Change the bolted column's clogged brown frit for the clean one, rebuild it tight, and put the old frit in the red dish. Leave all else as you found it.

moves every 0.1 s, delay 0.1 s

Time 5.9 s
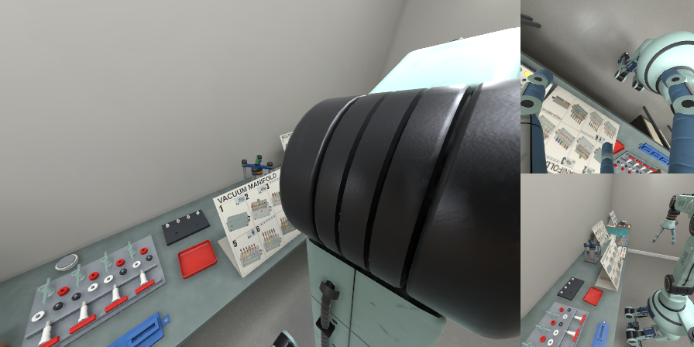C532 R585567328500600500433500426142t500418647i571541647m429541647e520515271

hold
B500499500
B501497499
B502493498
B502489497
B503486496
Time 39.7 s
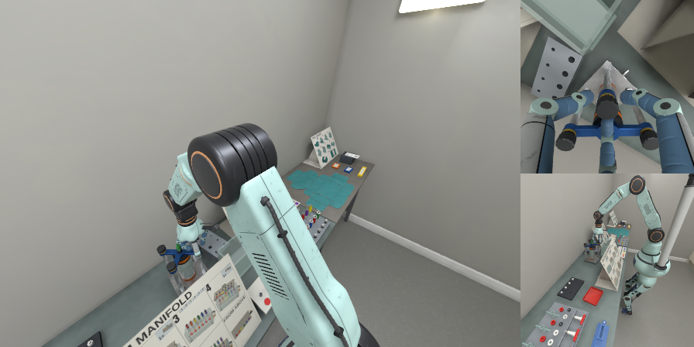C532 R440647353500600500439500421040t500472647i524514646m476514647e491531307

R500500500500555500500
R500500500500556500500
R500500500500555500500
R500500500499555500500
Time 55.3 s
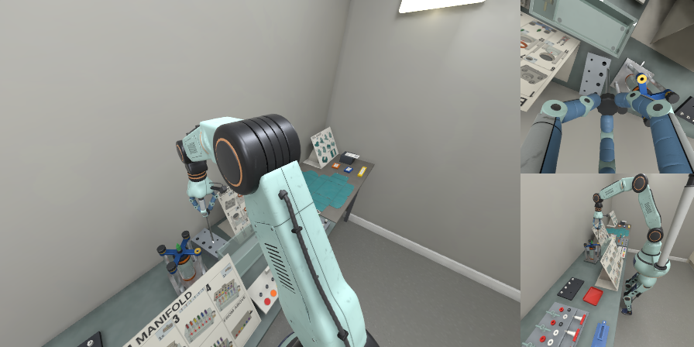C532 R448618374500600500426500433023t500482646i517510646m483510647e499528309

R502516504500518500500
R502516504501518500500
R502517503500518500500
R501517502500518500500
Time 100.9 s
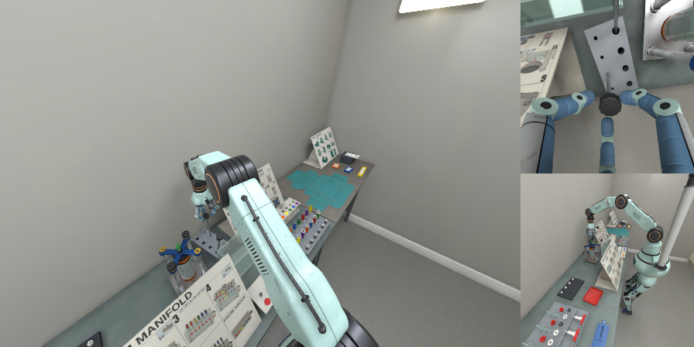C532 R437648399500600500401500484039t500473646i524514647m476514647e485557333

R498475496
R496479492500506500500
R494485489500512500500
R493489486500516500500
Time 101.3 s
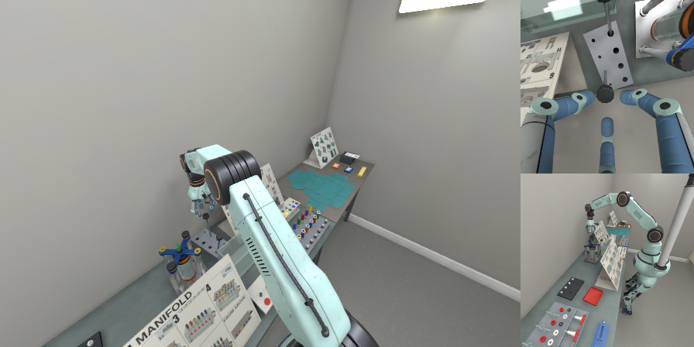C532 R436639397500600500400500490039t500473646i524514647m476514647e486552331

R493492484500517500500
R493494483500518500500
R492495482499518500500
R491495482499518500500
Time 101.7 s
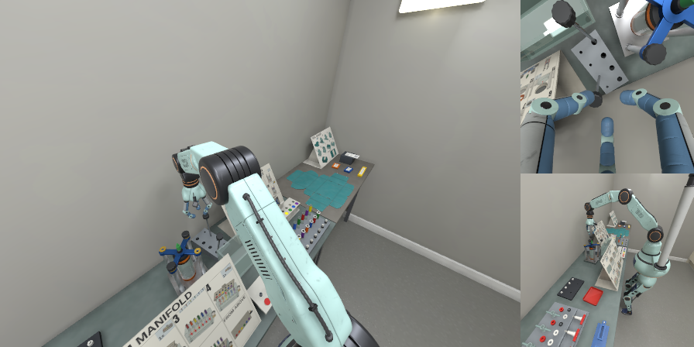C532 R432636389500600500401500517039t500473646i524514647m476514647e485548326

R492496483500517500500
R492496483500517500500
R492497482500518500500
R491498482500518500500
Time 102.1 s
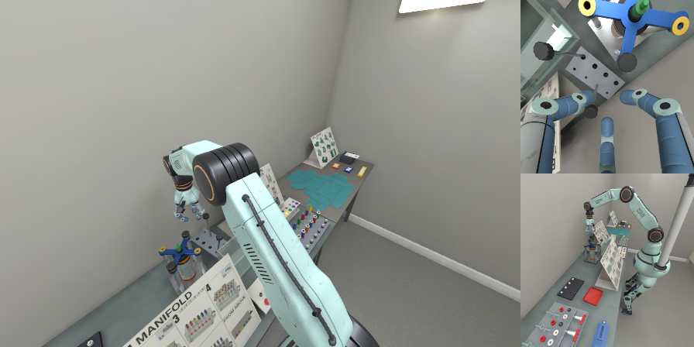C532 R428634381500600500411500546039t500473646i524514647m476514647e484544321

R492498482500518500500
R492499482500518500500
R492500483499517500500
R493503485499517500500
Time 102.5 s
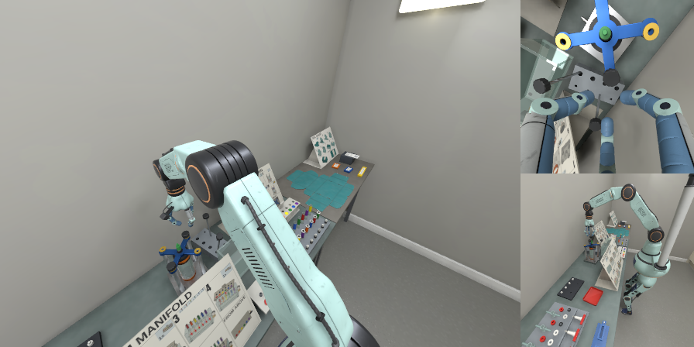C532 R425633374500600500424500565039t500473646i524514647m476514647e484542317

R494506488500517500500
R497505494500510500500
R499502498500503500500
hold
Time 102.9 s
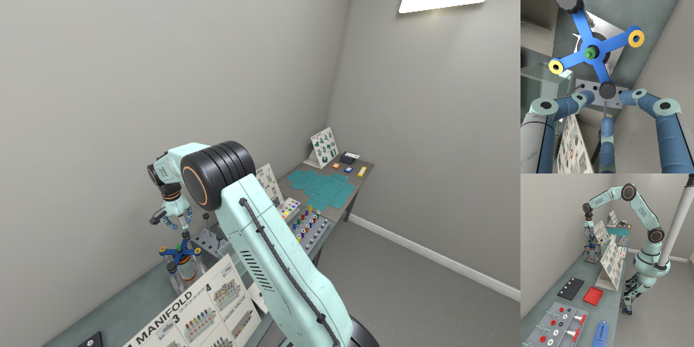C532 R423635370500600500438500579039t500473646i524514647m476514647e483541315

hold
R500505500500506500500
R500510500500512500500
R500511500500514500500
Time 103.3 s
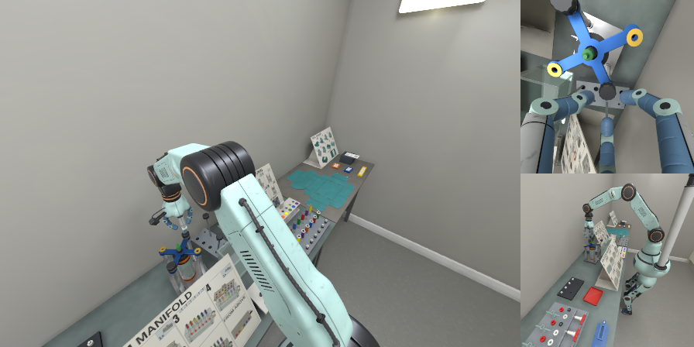C532 R423637370500600500443500582039t500473646i524514647m476514647e483541316

R499511500500514501500
R499511501500514501500
R500511501500515500500
R500511500500515500500
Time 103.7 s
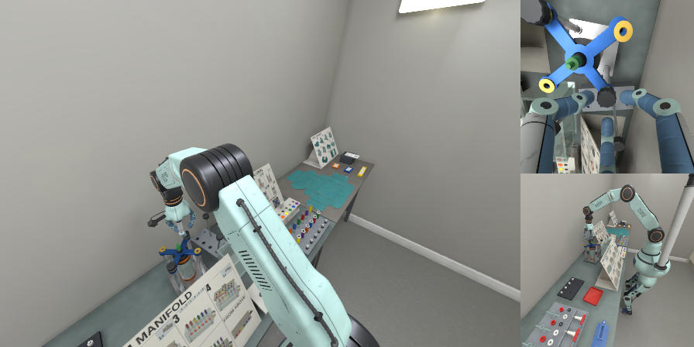C532 R423642370500600500465500594039t500473646i524514647m476514647e481543317

R500511500500514500500
R500511500500514500500
R500510500500513500500
R500506500500508500500
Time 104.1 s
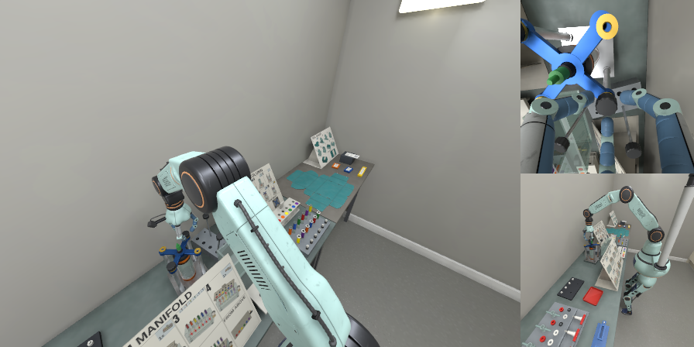C532 R423647370500600500484500599039t500473646i524514647m476514647e480545318

hold
hold
Rt500504500i496498500m505497500
hold
Rt500504500i496498500
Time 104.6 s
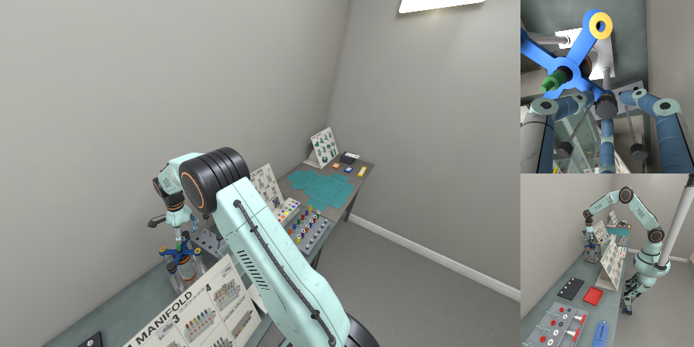C532 R423647370500600500488500599038t500473646i523513646m477514647e480545318

Rt500504500i496497500m505497500
Rt500504500i496497500m505497500
Rt500504500i496497500m502498500
Rt500501500i499500500m502499499
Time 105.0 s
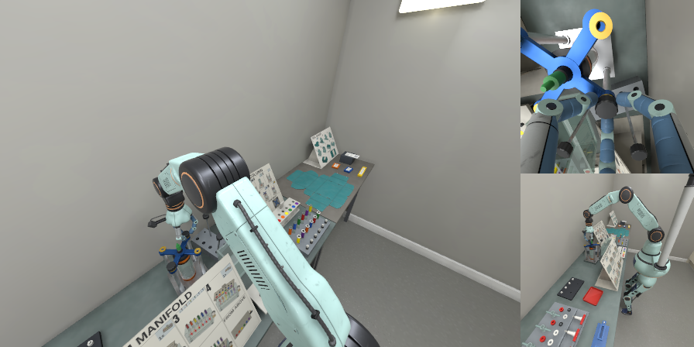C532 R423647370500600500488500599027t500478646i518511647m482511647e480545318

Rt500508496i489494494m513492493
Rt500517492i479488487m523487486
hold
hold
Ri481489489
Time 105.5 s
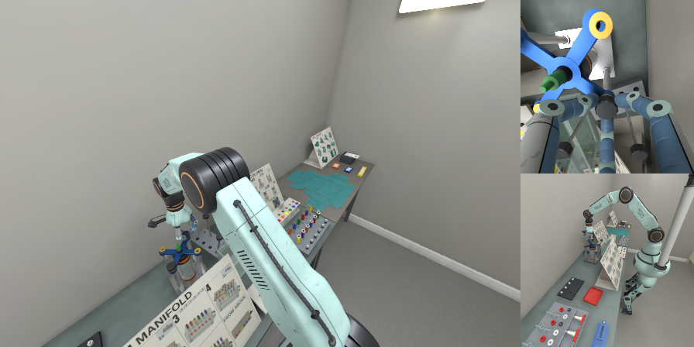C532 R423648370500600500488500599023t500480646i516510646m483510646e480545318

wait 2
R500500500500478500500
R500500500500456500500
R500500500500448500500
R500500500500447500500t500518491i478487486m524486485
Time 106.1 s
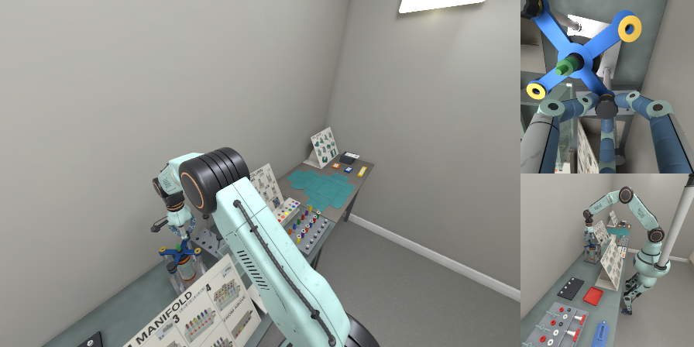C532 R423648370500600500440500580023t500480646i517510646m483510646e480545318

R500500500500447500500t500520490i476486484m526485483
R500500500500447500500t500522488i473484482m528483481
R500499500500448500500
R500499500500447500500
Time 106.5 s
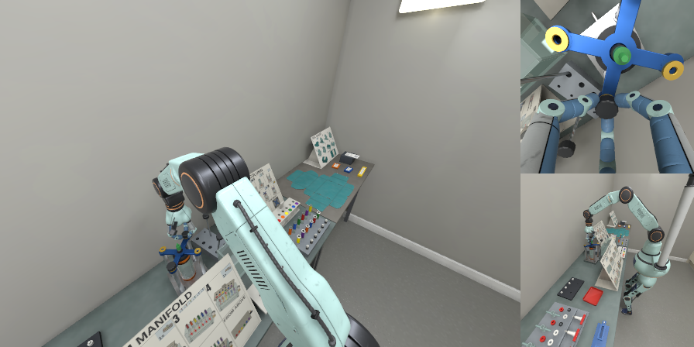C532 R423648370500600500403500523023t500480646i517509646m484510646e480545318

R500499500500447500500
R500499500500447500500
R500499501500448500500
R500499501500447500500
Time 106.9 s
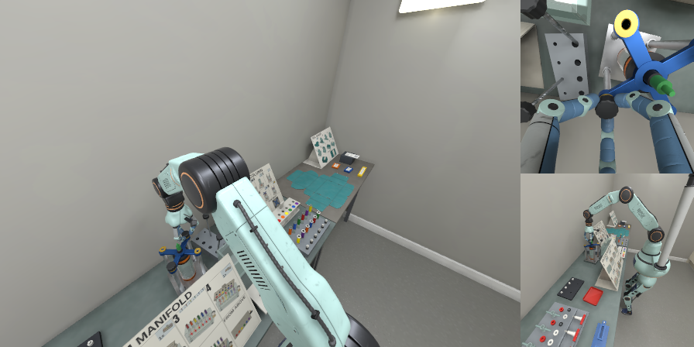C532 R423648370500600500416500446023t500480646i517509646m484510646e480545318

R500499501500447500500
R500499501500448500500
R500499501500448500500
R499499501500447500500
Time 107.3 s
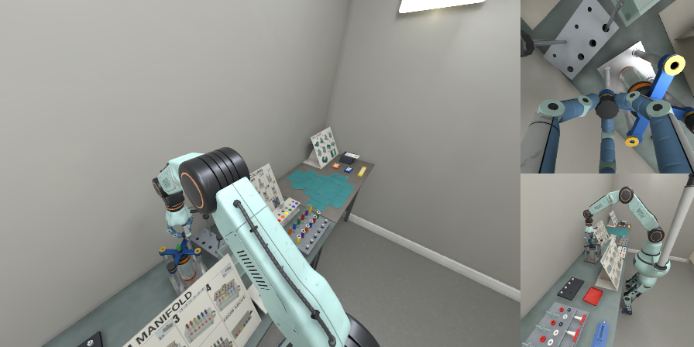C532 R423647370500600500479500402023t500480646i517510646m484510646e480545318

R499499501500447501500
R499499501500451501500t500516492i479488487m521486487
R499499501500467500500t500506498i492495497m508495497
Rt500499500i501500500m499500500
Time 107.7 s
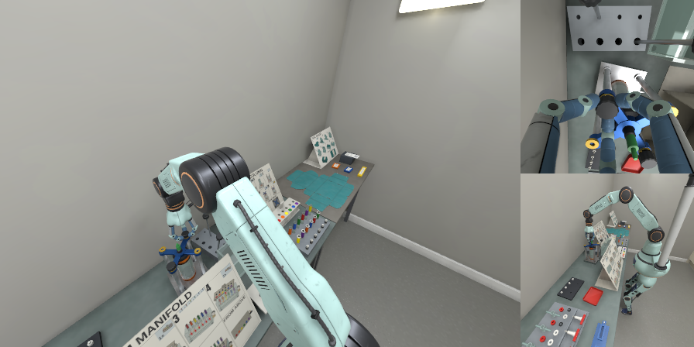C532 R423647370500600500554499416024t500480646i517510646m483511647e480545318

R499500500501518500500t500497500i503501500m498501500
R500500500501543500500t500495499i504502499m496502499
R500500500500553500500t500493500i505503499m494502499
R500500500500555500500t500495501i505503500m494502500
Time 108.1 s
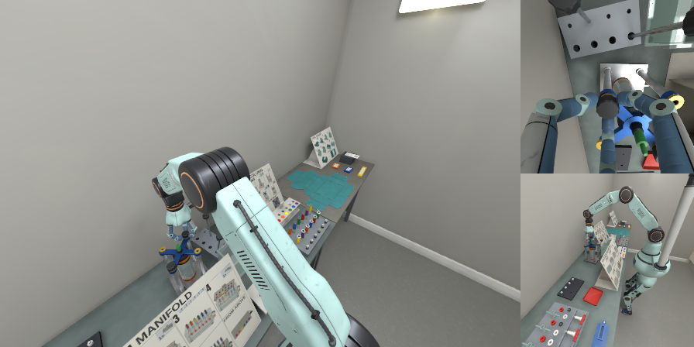C532 R423647370500600500517500401031t500476645i521511646m481513646e480545318

R500501500500555500500i503502500m496501500
R500500500500555500500i501501501
R500500500500556500500
R500500500500556500500
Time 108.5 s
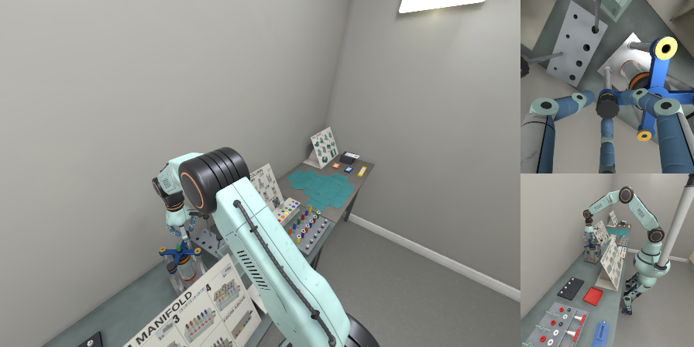C532 R423647370500600500438500421039t500472646i524514646m476514646e480545318

R500500500500555500500
R500500500500555500500
R500500500500555500500
R500500500500556500500
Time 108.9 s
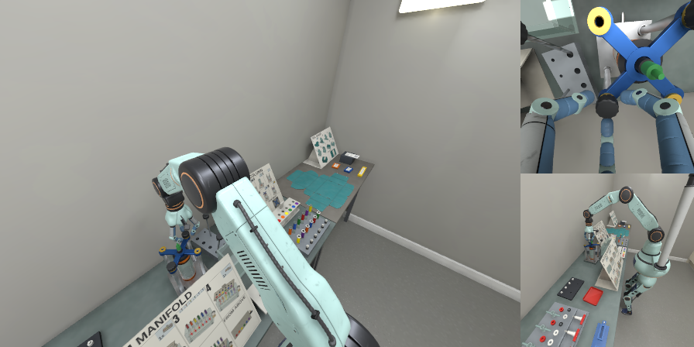C532 R423647370500600500400500493039t500472647i524514647m476514646e480545318

R500500500500555500500
R500500500500555500500
R500500500500555500500
R500500500500554500500
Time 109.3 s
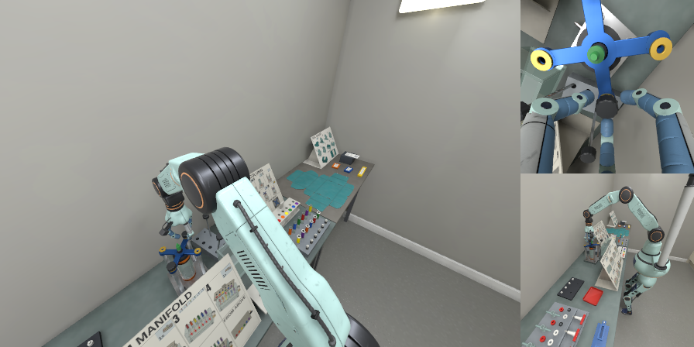C532 R423647370500600500428500570039t500472647i524514647m476514646e480545318

R500500500500555500500
R500500500500556500500
R500500500500556500500
R500500500500555500500
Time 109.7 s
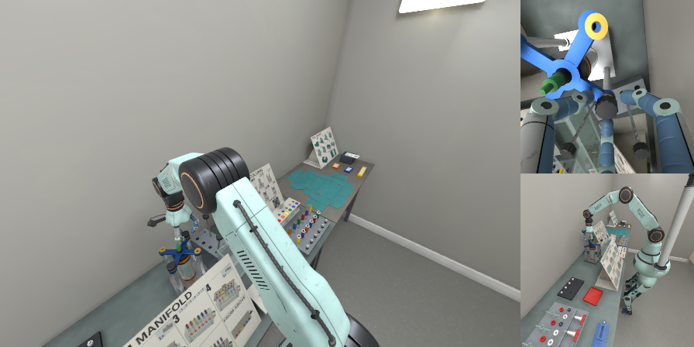C532 R423647370500600500504500600039t500472647i524514647m476514646e480545318

R500500500500555500500
R500500500501555500500
R500500500501555500500
R500500500500555500500
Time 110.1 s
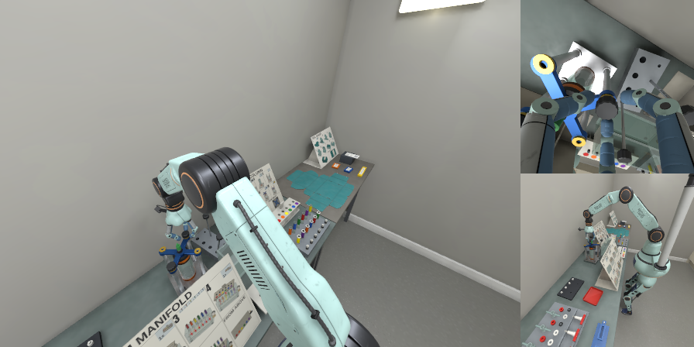C532 R423647370500600500577500564039t500472647i524514647m476514646e480545318

R500500500500555500500
R500500500500555500500t500505500i495497500m504498500
R500500500500555500500
R500500500500552500500t500505500i495497500
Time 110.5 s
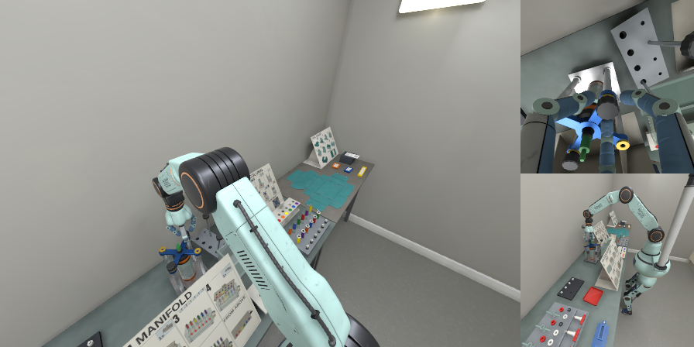C532 R423647370500600500599500486036t500475647i522513647m477513646e480545318

R500500500500531500500t500505500i495497500m504498500
R500500500500511500500t500505500i495497500m504498500
Rt500505500i499499499m504498500
Rt500501500i497499499m501499500
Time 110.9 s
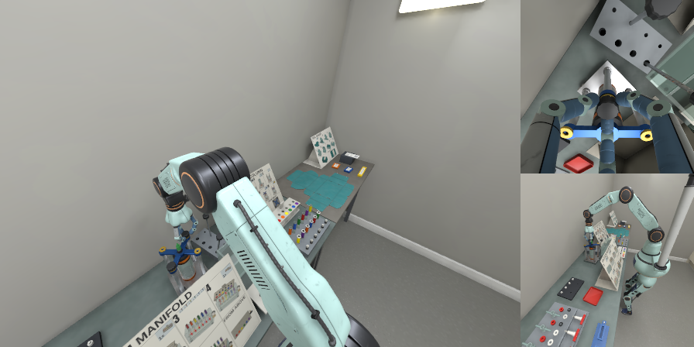C532 R423647370500600500586500449026t500480647i518510648m481511647e480545318

R500500500500496500500t500509495i487493493m511493494
R500500500500477500500t500516491i478487487m520488488
R500500500500456500500t500512494i482490491m516491492
R500499499500447500500t500511495i485491492m514493493
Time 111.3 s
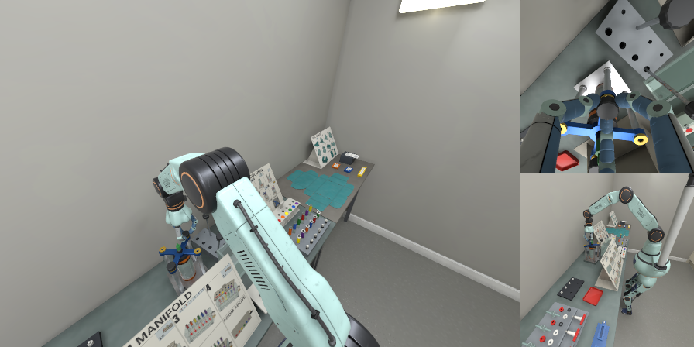C532 R423647370500600500596500471023t500481646i517510646m482510646e480545318

R500499499500446500500i485490492m515493493
R500499500500445500500t500512495i483489491m516492492
R500499500500445500500t500513494i482488490m518491491
R500499500500445501500i483489490m517492491
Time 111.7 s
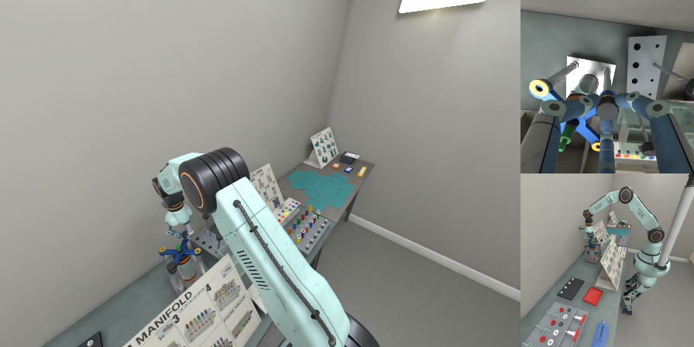C532 R423647370500600500586500551023t500481646i517510646m482510646e480545318

R500499500500445501500i483489491
R500499500500445500500i484489491
R500499500500445500500
R500499501500445500500
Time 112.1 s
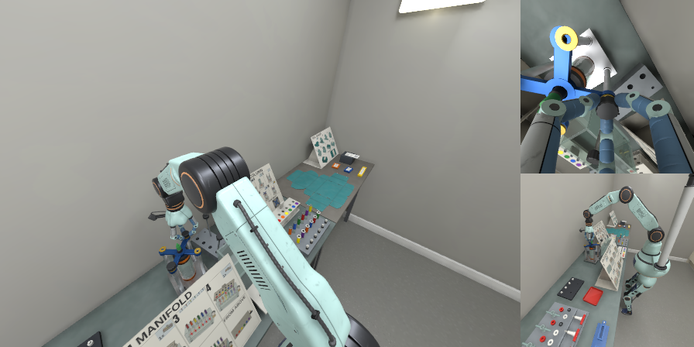C532 R423647370500600500520500598023t500481646i517510646m482510646e480545318

R500499501500446500500
R500499501500445500500t500513494i484490491m516493492
R500499501500445500500
R500499501500444500500
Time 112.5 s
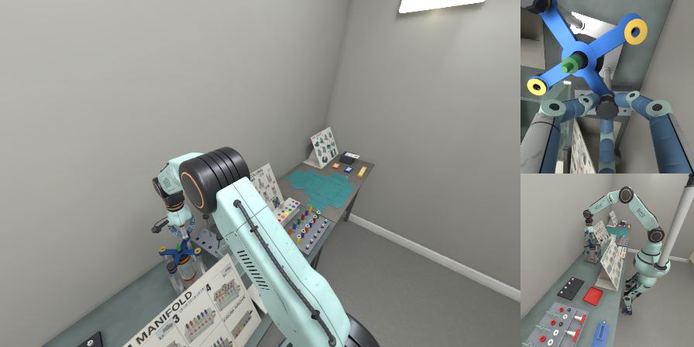C532 R423647370500600500442500581023t500481646i517509646m482510646e480545318

R499499501500445500500
R499499501500445500500
R499499501500445500500
R499500501500445500500
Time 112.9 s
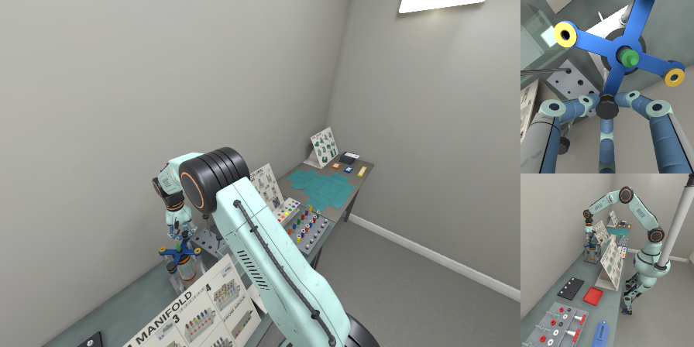C532 R423647370500600500401500512023t500481646i517509646m482510646e480545318

R499499501500445501500
R499499501500444501500
R499499500501445500500
R499499500501446500500
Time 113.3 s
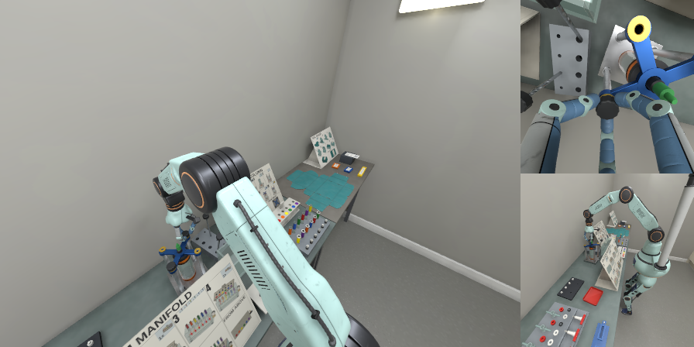C532 R423647370500600500424500435023t500481646i518509647m483510646e480545318

R499499500500445500500
R499499500500445500500
R499499500500445500500
R499499500500445500500
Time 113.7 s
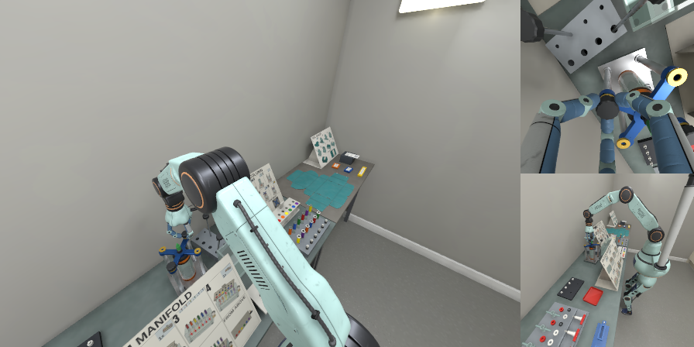C532 R423647370500600500508500400023t500481646i517509647m483510646e480545318

R499499500500448500500t500510496i487492494m512495495
R499499500500466501500t500503499i496497499m504498499
Rt500499500i501500500m499500500
R500500500500518500500t500496500i502501500m497501500
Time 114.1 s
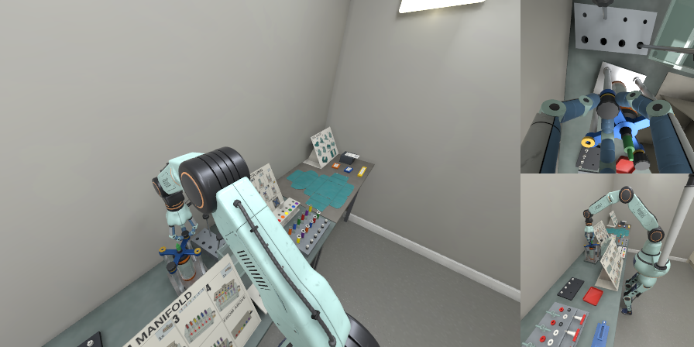C532 R423647370500600500555500417025t500480646i518510647m482511646e480545318

R500500500500543500500t500495499i504502499m496502499
R500500500500553500500t500493500i505504499m494503500
R500500500500555500500i505504499m496502500
R500500500500556500500t500497501i503503500
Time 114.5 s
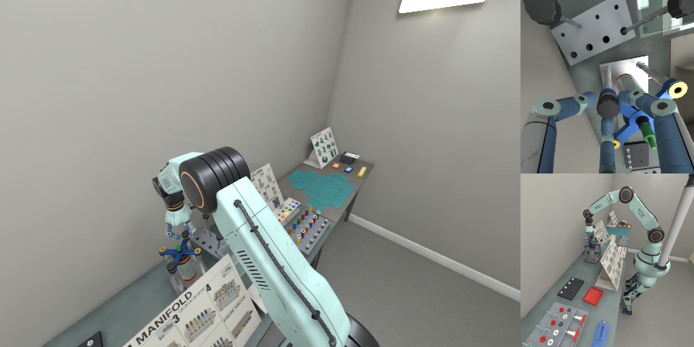C532 R423647370500600500497500400036t500474646i523512646m478513646e480545318

R500500500500555500500i500501500
R500500500500555500500
R500500500499555500500
R500500500499555500500
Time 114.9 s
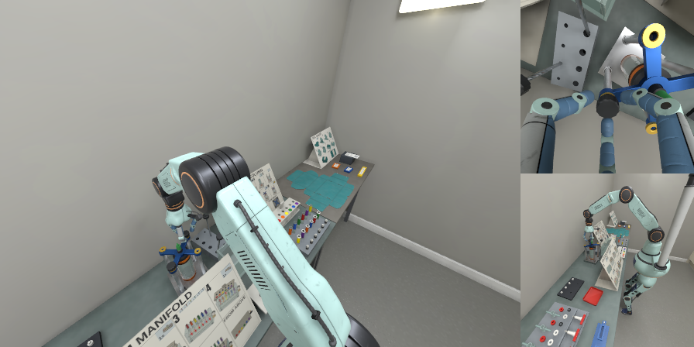C532 R423647370500600500424500436039t500472647i524514646m476514646e480545318

R500500500500556500500
R500501500500555500500
R500500500500555500500
R500500500500556500500
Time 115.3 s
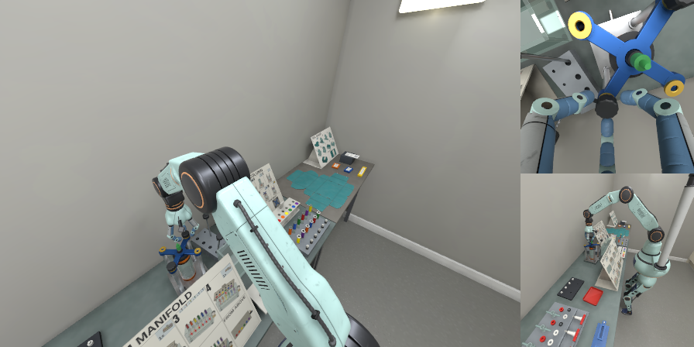C532 R423647370500600500401500514039t500472647i524514646m476514646e480545318

R500500500500555500500
R500500500500555500500
R500500500500555500500
R500500500500555500500
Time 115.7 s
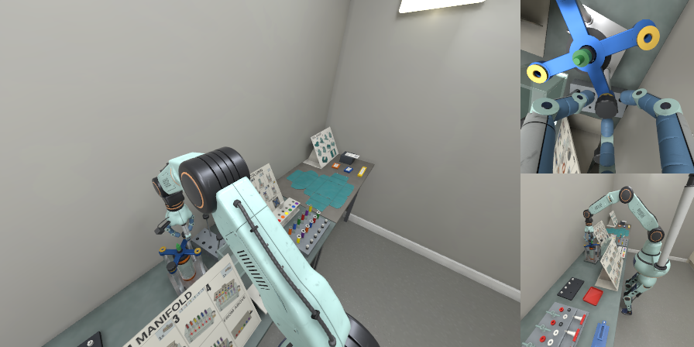C532 R423647370500600500444500583039t500472647i524514646m476514646e480545318

R500500500500555500500
R500500500500555500500
R500500500500555500500
R500500500500555500500
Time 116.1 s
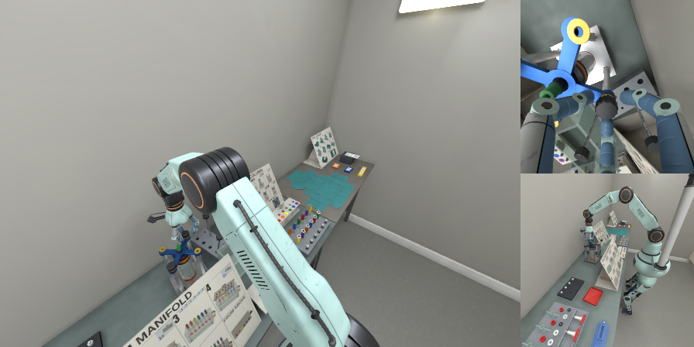C532 R423647370500600500524500597039t500472647i524514646m476514646e480545318

R500500500500555500500
R500500500500555500500
R500500500500556500500
R500500500500555500500
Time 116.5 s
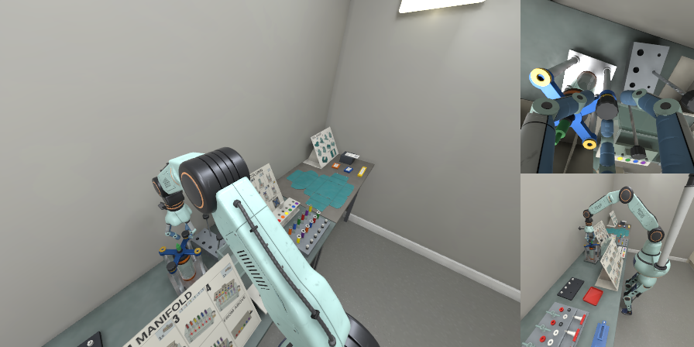C532 R423647370500600500588500547039t500472647i524514646m476514646e480545318

R500500500500555500500t500506499i496498500m503498500
R500500500500555500500
R500500500501551500500t500505500i496498500m503498500
R500500500501532500500t500504500i496497500m503498500
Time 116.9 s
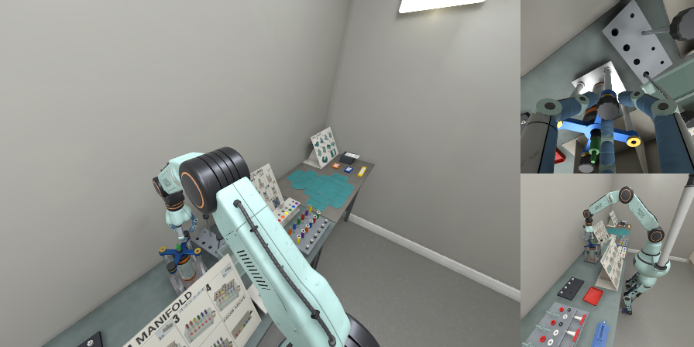C532 R423647370500600500594500467032t500477646i521512646m478512646e480545318

R500500499500511500500t500504500i496497500m503498500
Rt500505500i496497500m503498500
Rt500499500i500501500m504498500
R500500500500496500500t500501499i498499499m501500500
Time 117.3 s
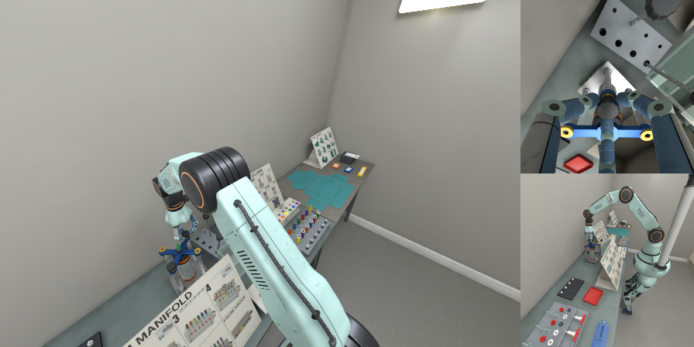C532 R423647370500600500586500450026t500480647i519511647m481511646e480545318

R500500500500477500500t500506497i492495496m507496497
R500500500500457500500t500511496i487492494m511494495
R500500500500447500500
R500499500500445500500t500510496i487491494m512494494
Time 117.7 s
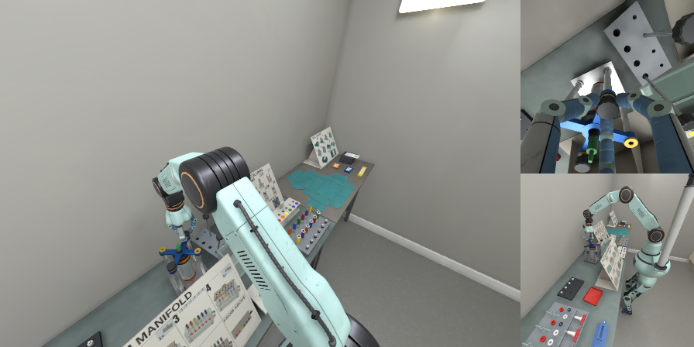C532 R423647370500600500600500491024t500481646i517511646m482510646e480545318

R500499500500445500500t500511495i486490493m514493493
R500500500500445500500t500513494i485489491m516492491
R500500500500445500500m516492492
R500499501500445500500
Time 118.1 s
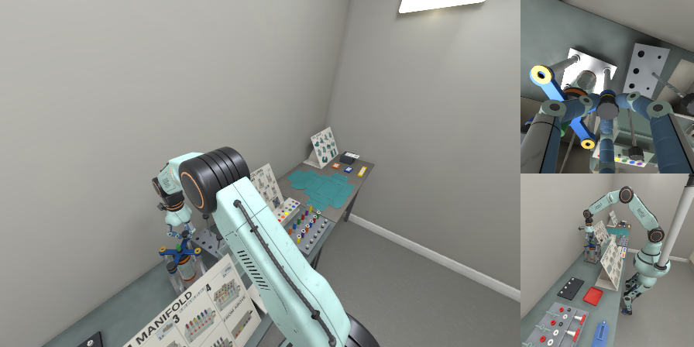C532 R423647370500600500574500568024t500481646i517511646m482510646e480545318

R500499501500445500500m516493492
R500499501500445500500
R500499501500446500500
R500499501500445500500
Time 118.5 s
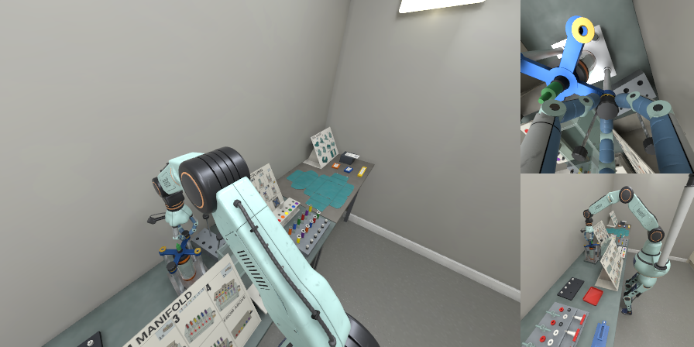C532 R423647370500600500500500600023t500481646i517510646m482509646e480545318

R500499501500445500500i486489492
R499499501500446500500
R499499501500446500500
R499499501500445501500
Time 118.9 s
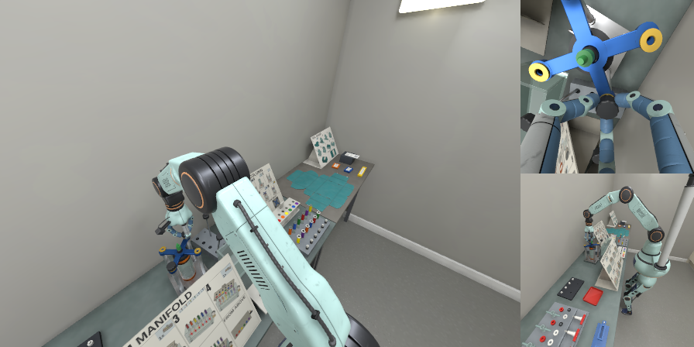C532 R423647370500600500426500568023t500481646i517510646m482509646e480545318

R499500501500445501500
R499500501500445500500
R499499501501445500500
R499499501500445500500
